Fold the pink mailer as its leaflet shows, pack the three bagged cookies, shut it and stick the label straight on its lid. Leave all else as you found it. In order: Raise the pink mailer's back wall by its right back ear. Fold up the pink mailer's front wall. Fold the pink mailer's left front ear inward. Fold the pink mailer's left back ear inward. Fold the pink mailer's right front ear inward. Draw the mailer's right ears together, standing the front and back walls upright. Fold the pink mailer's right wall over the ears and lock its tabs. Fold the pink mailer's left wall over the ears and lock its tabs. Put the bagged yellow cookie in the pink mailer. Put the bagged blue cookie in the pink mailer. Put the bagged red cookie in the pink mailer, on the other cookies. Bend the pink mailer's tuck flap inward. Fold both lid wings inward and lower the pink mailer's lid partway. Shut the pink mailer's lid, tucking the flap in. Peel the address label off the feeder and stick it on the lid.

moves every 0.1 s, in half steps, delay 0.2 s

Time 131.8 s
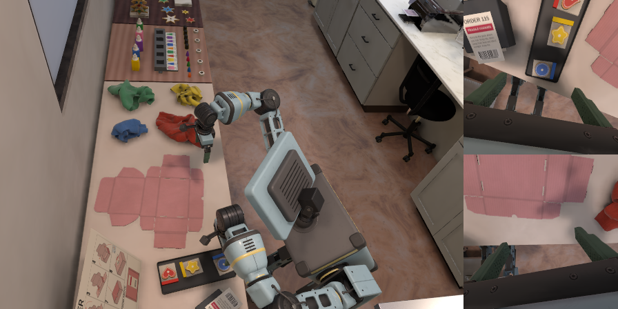C549 R509793505500600500466500594110e574750546 L535797396500600499466501594110e573756330

hold
R500494500 L500494500e496506499
R501482501e495496506 L501482501e487512499
R501466501e493488507 L501468501e485508502
R500454500499500501500e496474504 L500454500e488498505
R500448500e497464500 L500448500499500501500e491488508
R500452500e497462500 L501450499e495480509
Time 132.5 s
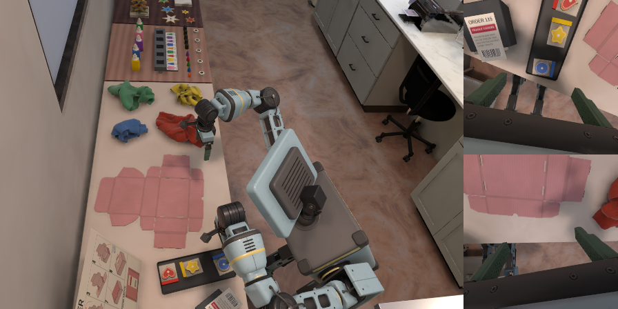C549 R510786505500600499466501594110e573747547 L535790396500600500466500594110e570757331

R500458500e497464500 L500458500e498476506
R500462500e499464501 L500464500e499476504
R500460500e500462500 L500460500e498474506
R500460500e500462500 L500460500e499476507
R500462500e497464500 L500464500e498478506
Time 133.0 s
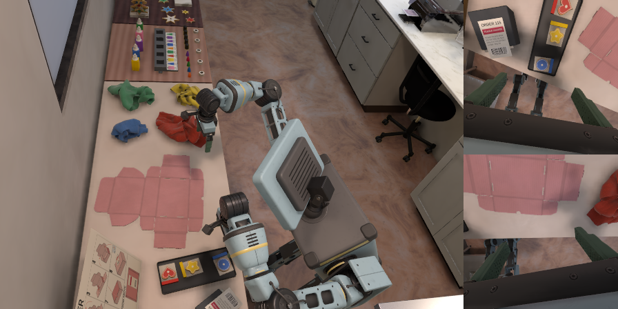C549 R510774505499600499466501594110e573736547 L535778396499600499466501594110e569750332

R499470499e496464502 L499472499e499480504
R499486499501500499500e495474503 L499486499501500499500e497490503
Le496504502
hold
hold
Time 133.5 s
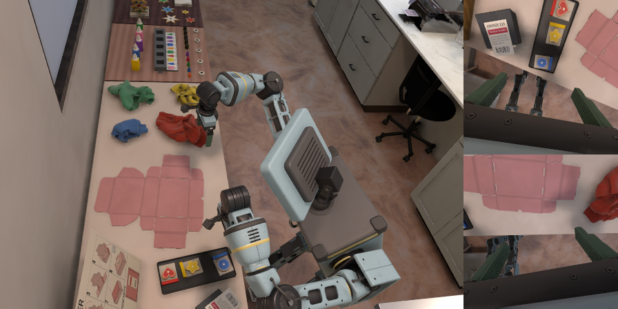C549 R510768505500600500466500594110e572729548 L535772396500600500466500594110e569747333

R500496500
hold
hold
B500497499
B500493499
B500489498
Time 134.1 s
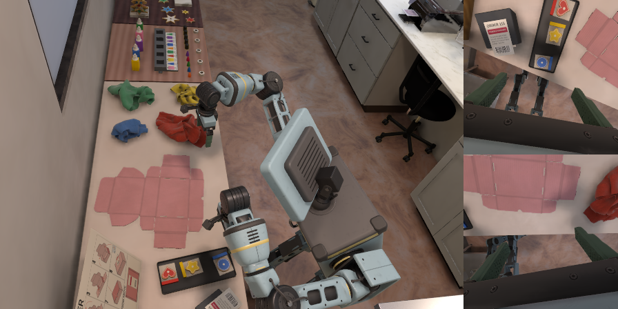C549 R509768505500600500466500594110e572729548 L535772396500600500466500594110e569747334

B500486498
L499500501 B499484497
B499481497
B499477496
B499474496
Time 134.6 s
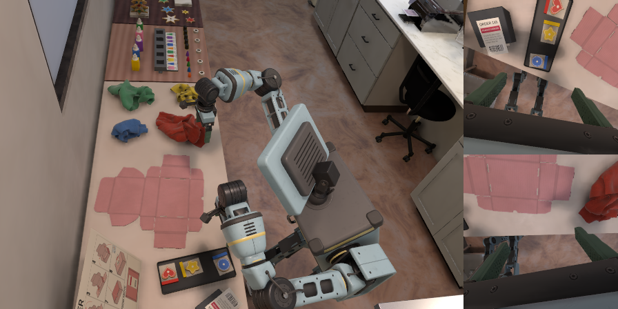C549 R508768512500600500466500594110e570729556 L533772403500600500467500594110e565747342

B499472495
B500470495
B500468494
B499466494
B499464494
